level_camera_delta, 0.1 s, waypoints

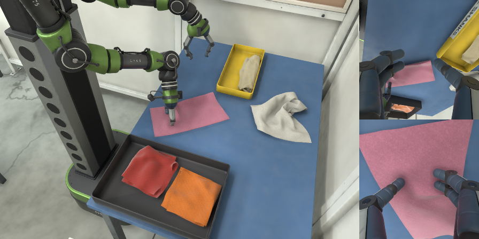R -35 874 775, 0 100 0, -16 0 99, 48, tips 0 -33 145, 12 31 147, -12 33 146. L 81 740 1011, 6 99 -14, 100 -5 4, 49, tips 0 33 145, 12 -32 146, -12 -33 146. Base. Camera 892, 0 75 66, 100 0 0

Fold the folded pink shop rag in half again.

R493501509500513500501t500500500i500502501m500501500 L501500499500500500501t500500500i500500500m500500500 B500500500
